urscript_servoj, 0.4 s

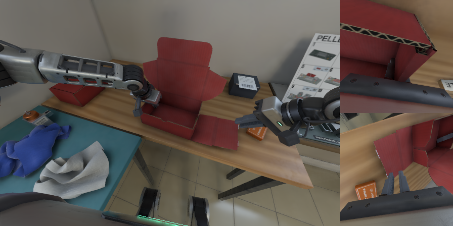R joints 95 78 -101 131 -93 49 -110, 390 -196 77, 34 47 -81, 19 81 55, 14. L joints 97 44 -111 112 66 -60 62, 487 149 20, 41 -9 -91, 24 97 1, 9. Torso joints 270. Base. Head 9 48. Camera 117 12 392, 66 10 -74, 16 -99 0
servoj([1.6562, 1.3635, -1.7708, 2.2833, -1.6184, 0.8506, -1.9250]) # right
rq_move(222) # right
servoj([1.6850, 0.7654, -1.9329, 1.9466, 1.1433, -1.0492, 1.0904]) # left
rq_move(233) # left
set_torso([0.270])
set_base([0.000, 0.000, 0.0000])
set_head([0.1565, 0.8375])

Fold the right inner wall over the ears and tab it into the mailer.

servoj([1.5997, 1.5009, -1.7834, 2.2371, -1.4888, 0.8096, -2.1808]) # right
servoj([1.6697, 0.7613, -1.9401, 1.9436, 1.1244, -1.0359, 1.1021]) # left
rq_move(236) # left
set_head([0.1587, 0.8358])
